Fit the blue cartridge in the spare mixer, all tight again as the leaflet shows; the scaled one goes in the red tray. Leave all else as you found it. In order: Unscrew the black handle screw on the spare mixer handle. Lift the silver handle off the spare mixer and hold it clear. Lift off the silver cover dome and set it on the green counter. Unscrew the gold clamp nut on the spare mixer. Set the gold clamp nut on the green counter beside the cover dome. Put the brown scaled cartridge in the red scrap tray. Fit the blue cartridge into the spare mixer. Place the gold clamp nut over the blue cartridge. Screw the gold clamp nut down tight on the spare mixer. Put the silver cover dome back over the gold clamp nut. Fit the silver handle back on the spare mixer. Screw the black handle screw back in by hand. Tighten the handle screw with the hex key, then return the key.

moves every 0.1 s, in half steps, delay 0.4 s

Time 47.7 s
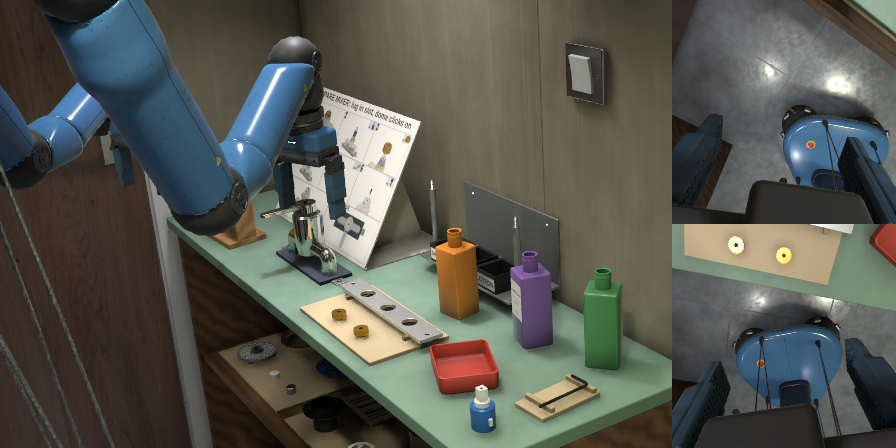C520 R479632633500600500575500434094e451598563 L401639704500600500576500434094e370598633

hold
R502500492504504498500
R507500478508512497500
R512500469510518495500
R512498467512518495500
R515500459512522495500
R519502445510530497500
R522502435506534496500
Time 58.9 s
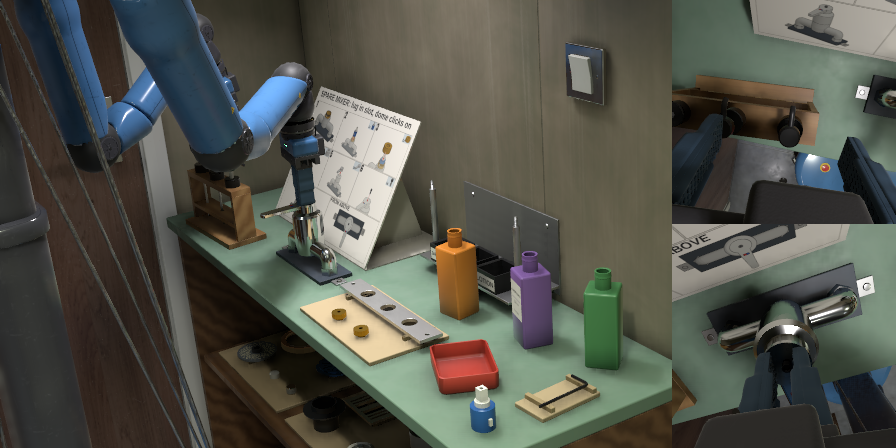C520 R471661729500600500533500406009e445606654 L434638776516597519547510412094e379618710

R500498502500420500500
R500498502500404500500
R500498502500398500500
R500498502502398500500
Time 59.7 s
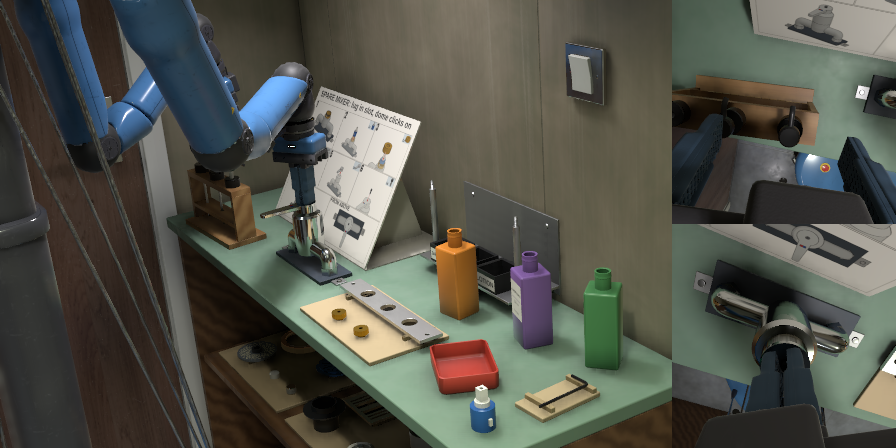C520 R471661729500600500594500466007e445606654 L434638776516597519547510412094e379618710

R500500502502400500500
R502500502502400500500
R502500502502400500500
R502500502502400500500
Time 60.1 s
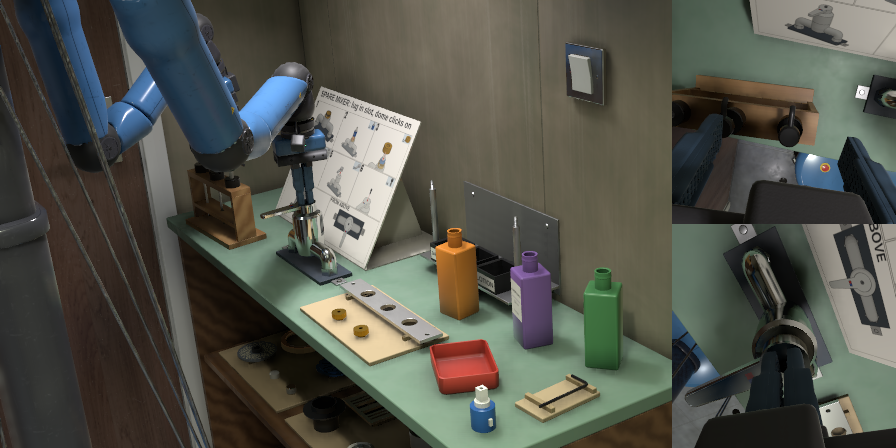C520 R471661729499600500587501549007e445606654 L434638776516597519547510412094e379617710

R502500502502398498500
R502500502502398498500
R502500504502400500500
R502500504502400500500
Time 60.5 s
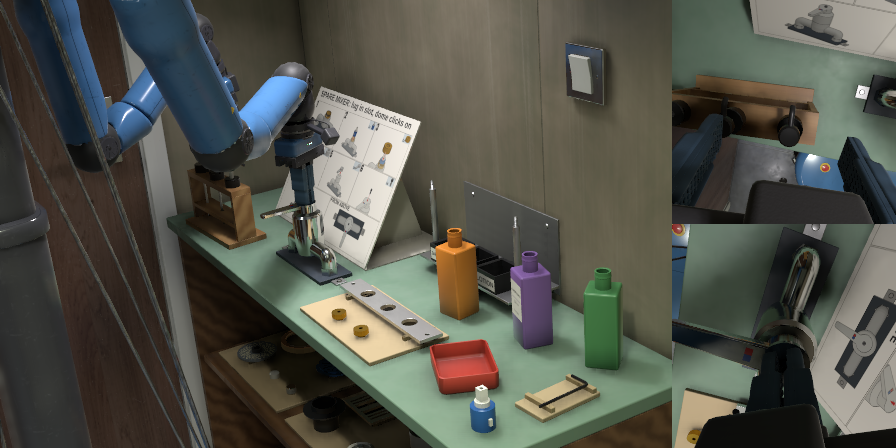C520 R471661729499600500538500592007e445606654 L434638776516597519547510412094e379617710

R502500504502400500500
R502500504502400498500
R502500504502406500500
R502500504502442500500
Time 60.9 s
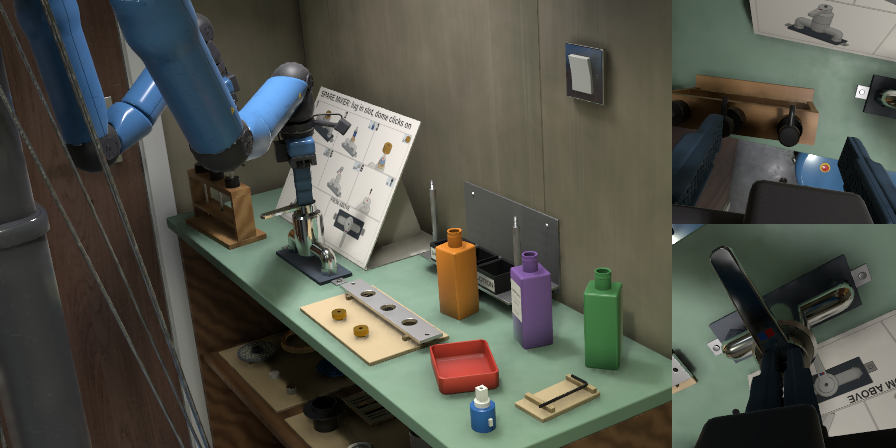C520 R471661729499600500463500593007e445606654 L434638776516597519547510412094e379617710

R502500504502480500500
hold
hold
R502500504502500500510
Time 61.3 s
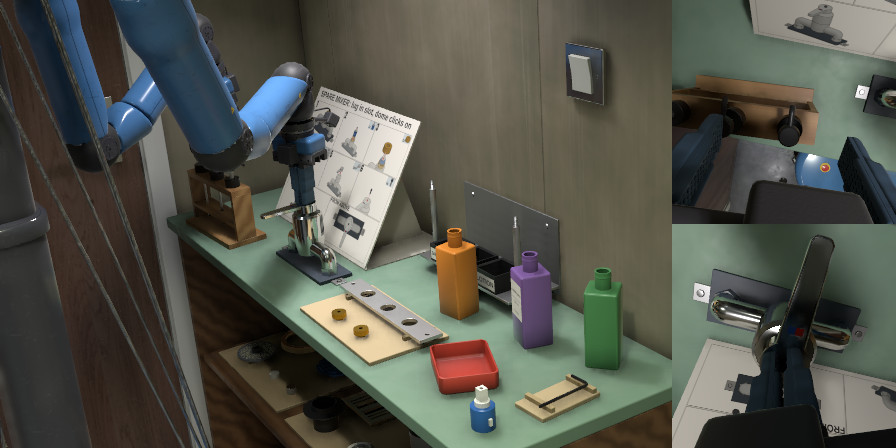C520 R471661729499600500416500553007e445606654 L434638776516597519547510412094e379618710

R502500504502500498508
hold
R500500502500502500500
R500500500500510500500
R500500498500548500500
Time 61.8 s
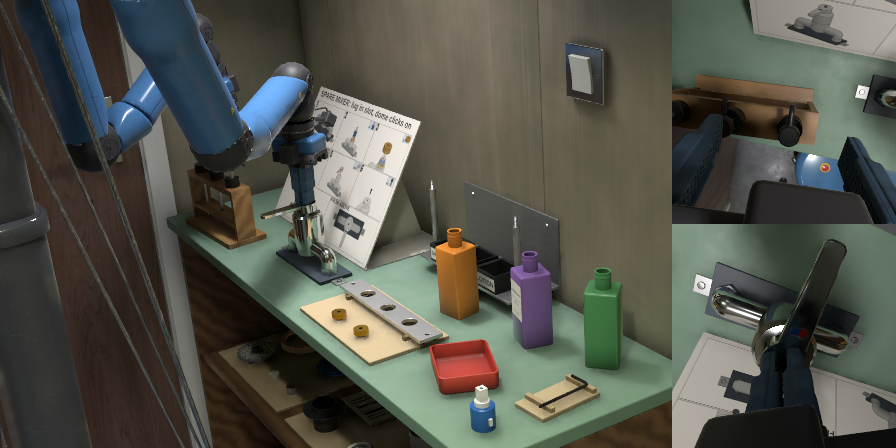C520 R471661729499600500414499551009e445606654 L434638776516597519547510412094e379618710

R498500498500588500500
R498500500500606500500
R500500500500608500500
R500500500500610502500
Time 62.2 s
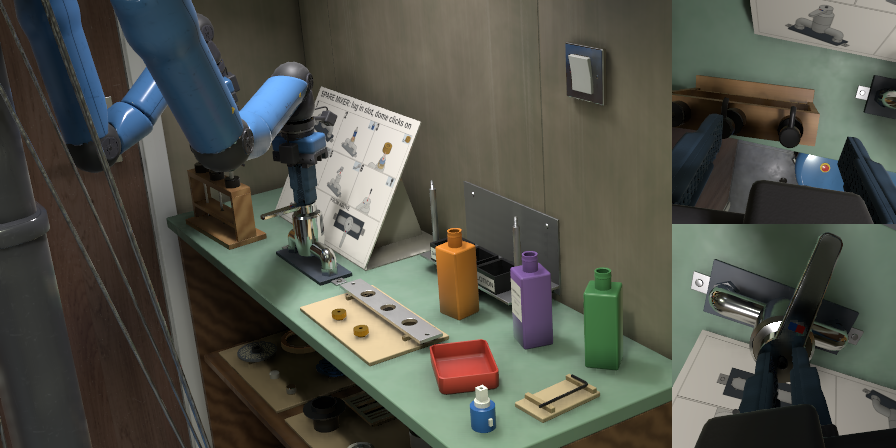C520 R471661730500600500419500558015e445606654 L434638776516597519547510412094e379618710

R500500500500610502500
R500500498498610500500
R500498498498610500500
R500498500500610500500
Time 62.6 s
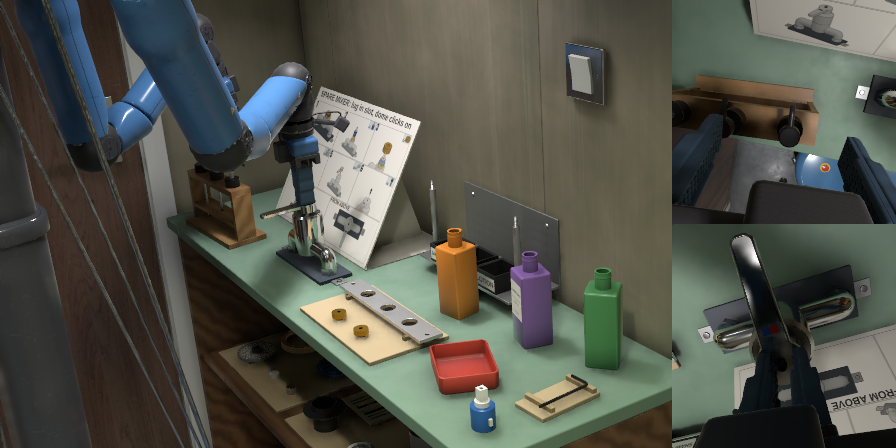C520 R471661730500600501484499599015e445606654 L434638776516597519547510412094e379618710

R500500500500610500500
R500500500500610500500
R500500500500610500500
R500500500500610500500
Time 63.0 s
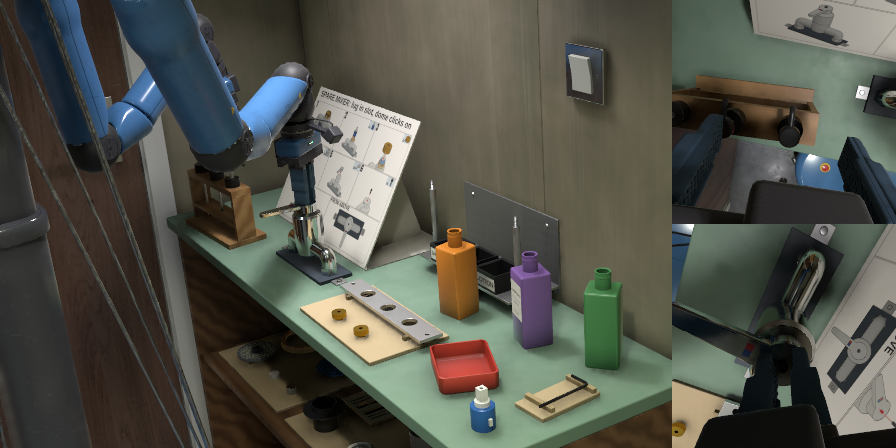C520 R471661729500600500563500578015e445606654 L434638776516597519547510412094e379618710

R500500500498608502500
R500498500500608502500
R500498500500610500500
R500500500500610500500
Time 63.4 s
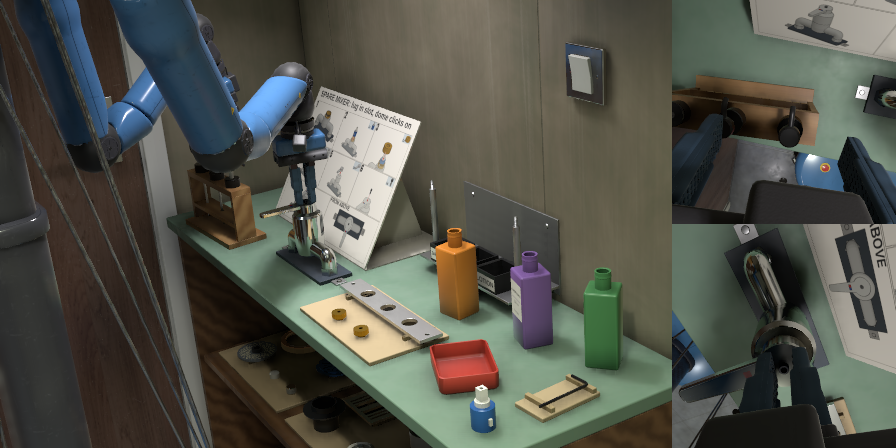C520 R471661730500600501600500495015e445606653 L434638776516597519547510412094e379618710

R500500500500610500500
R500500498500610500500
R498500500500610500500
R498500500500610502500
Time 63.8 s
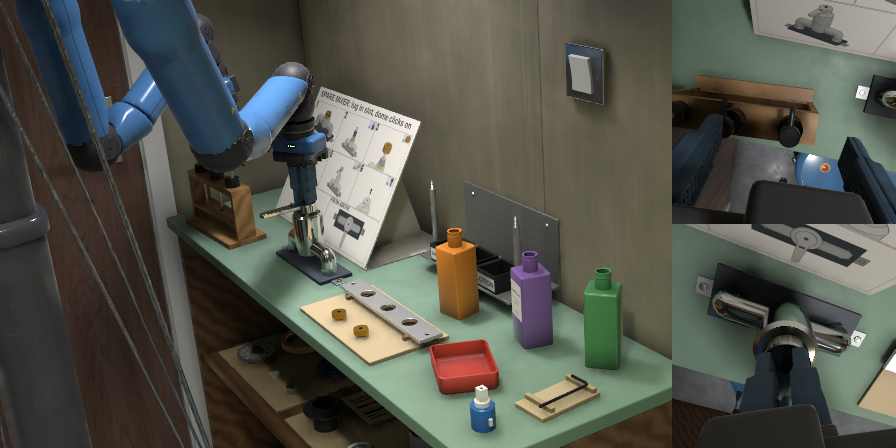C520 R471661730500600500572500430015e445606654 L434638776516597519547510412094e379618710

R500498500500610502500
R500500498498610500500
R500500500498610500500
R500500500500610500500
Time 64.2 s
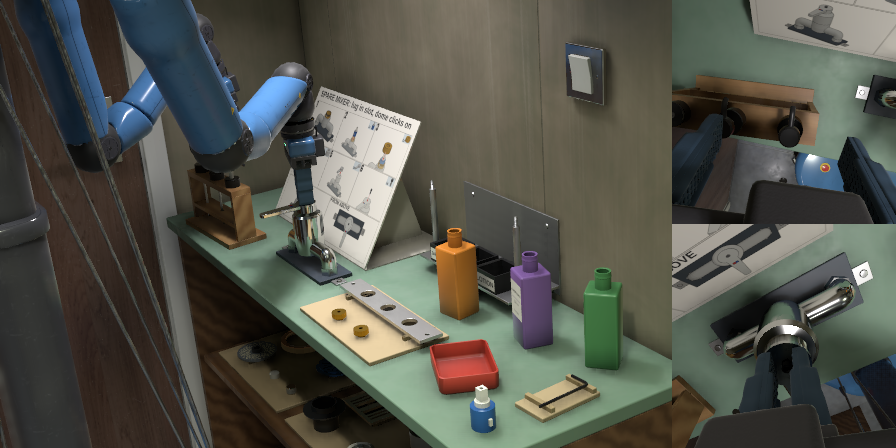C520 R471661730500600501486500401015e445606654 L434638776516597519547510412094e379617710

R500498500500610500500
R500498500500608500500
R500500500500602500500
R500500500500564500500
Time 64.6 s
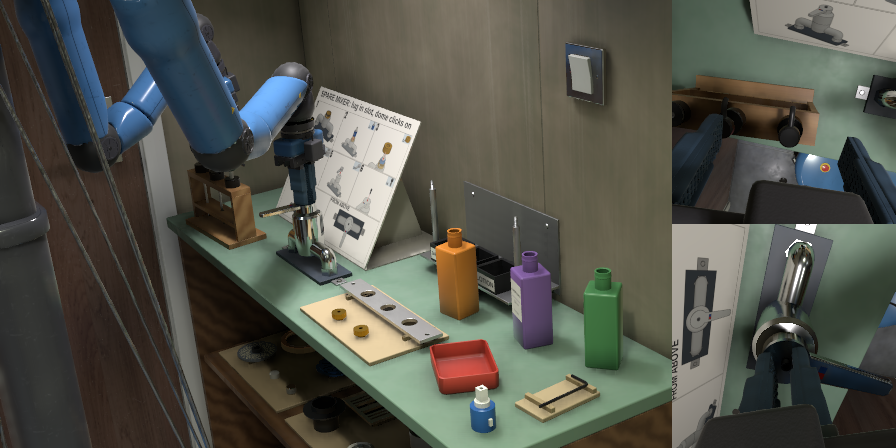C520 R471661730499600500417500444015e445606654 L434638776516597519547510412094e379617710

R500500500500522500500
hold
R500500500500500500485
hold
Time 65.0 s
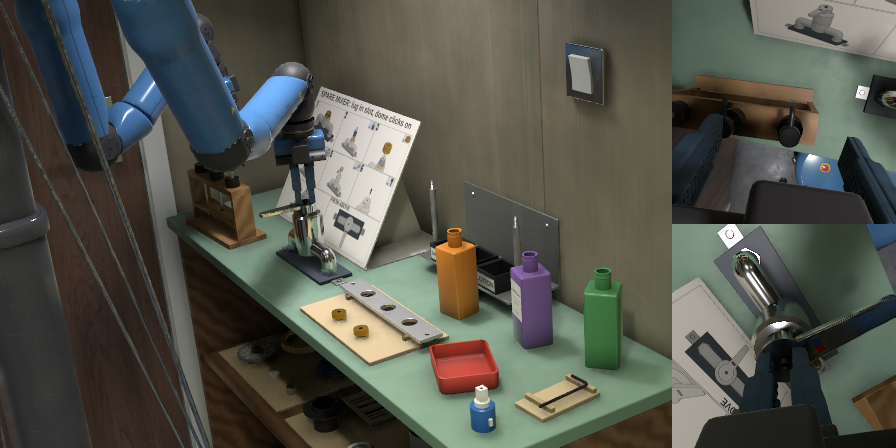C520 R471661730499600500400499509015e445606654 L434638776516597519547510412094e379618710

hold
hold
hold
hold
R500498498500492500500
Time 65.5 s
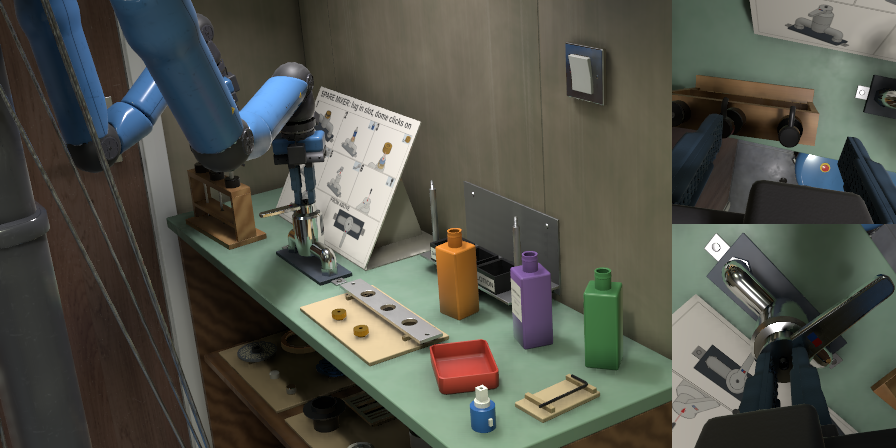C520 R471661730499600500401499511008e445606654 L434638776516597519547510412094e379617710

R500498498500454500500
R500498498500412500500
R500498500500394498500
R502500500500392498500
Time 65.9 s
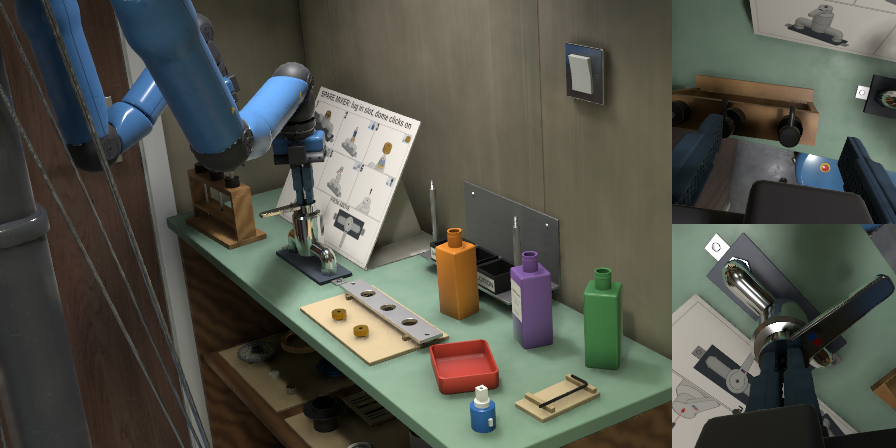C520 R471661730499600500400499504007e445606654 L434638776516597519547510412094e379618710

R502500500502390500500
R502500500502390500500
R504500500500390500500
R504500500500390500500
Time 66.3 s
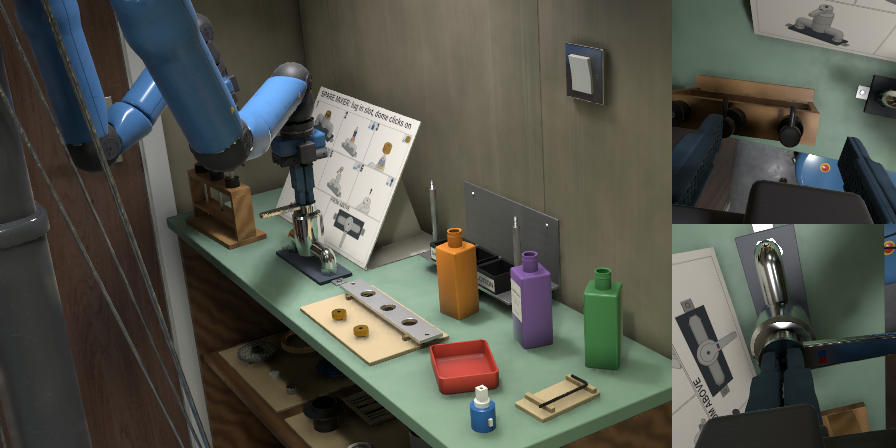C520 R470661730500600500420500440007e445606654 L434638776516597519547510412094e379617710

R504500502502390498500
R504500502502392498500
R504500504502392500500
R504500504502390500500
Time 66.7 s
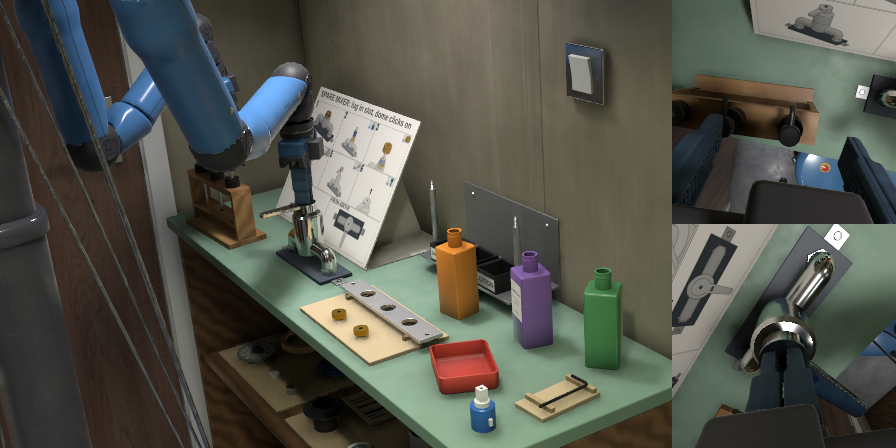C520 R470661729499600500502500400007e445606654 L434638776516597519547510412094e379617710

R504500506502390498500
R504500506502390498500
R504500506502390500500
R502500506502390500500
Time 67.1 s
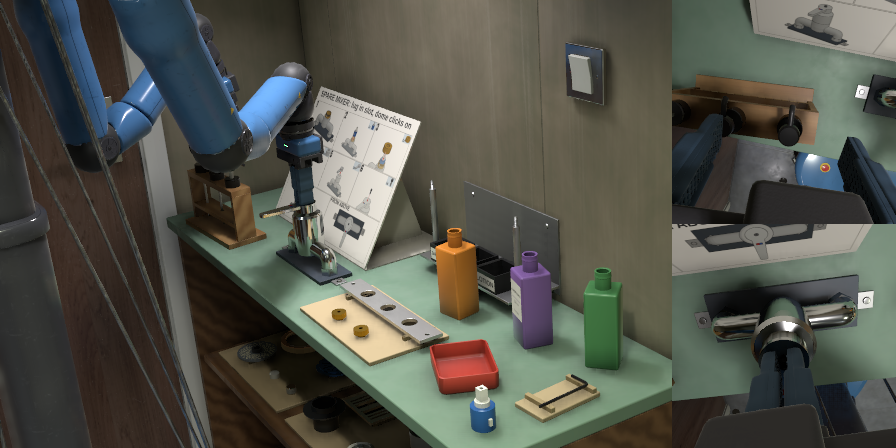C520 R470661729499600500568501427007e445606654 L434638776516597519547510412094e379617710

R501500508502390500500
R499500508502390500500
R499500508504390500500
R500500506504390500500
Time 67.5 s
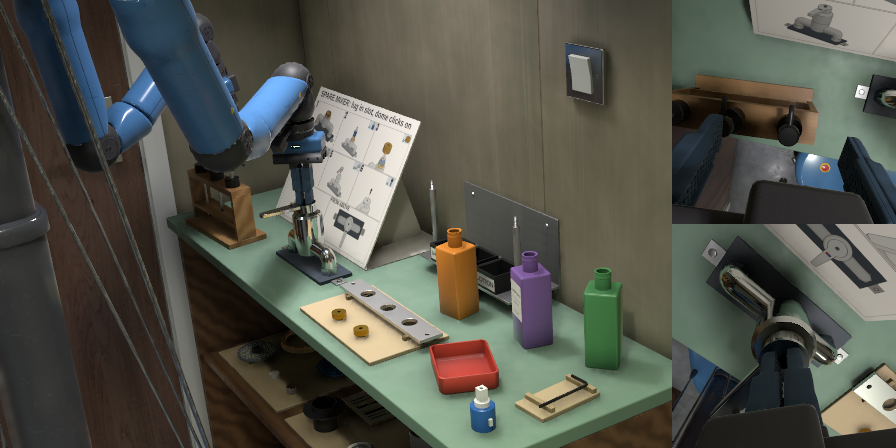C520 R471661729500600499599501511007e445606654 L434638776516597519547510412094e379618710

R498500506502390500500
R498500506502390500500
R498500506502390502500
R496500506502390502500
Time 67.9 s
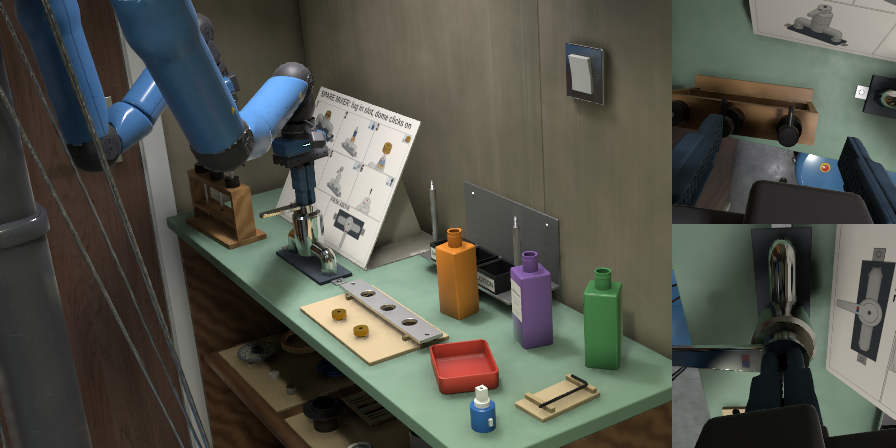C520 R471661729500600500558500581007e445606654 L434638776516597519547510412094e379618710

R496500504502390500500
R496500504502390500500
R496500502502390502500
R496500502502398502500
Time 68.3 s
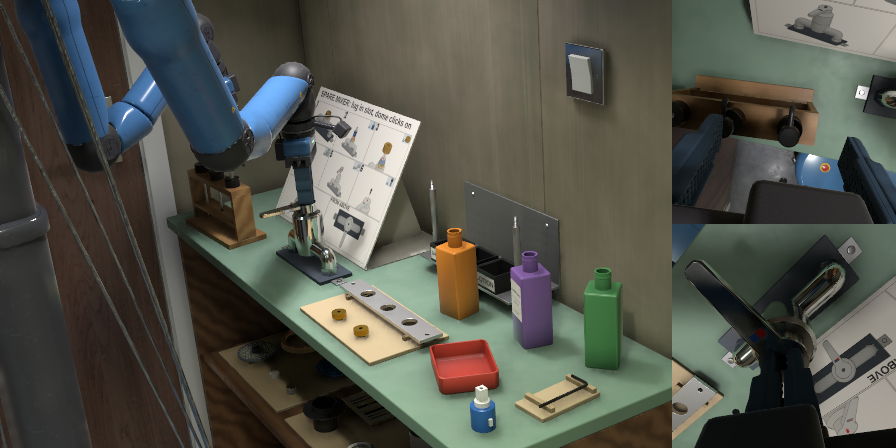C520 R471661729500600499479501598007e445606654 L434638776516597519547510412094e379618710

R498500502502438500500
R498500500500478500500
hold
hold
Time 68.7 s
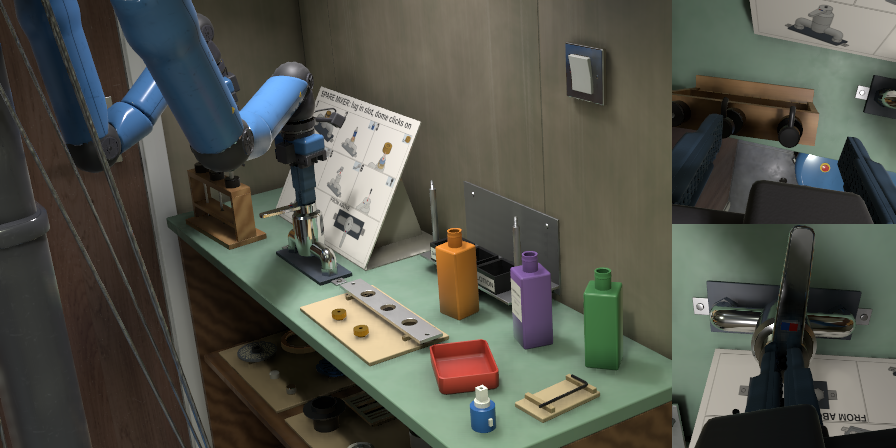C520 R471661729500600500421500561007e445606654 L434638776516597519547510412094e379618710

R498500500500500500510
R498500500500500500508
hold
hold
R500500500500508500500
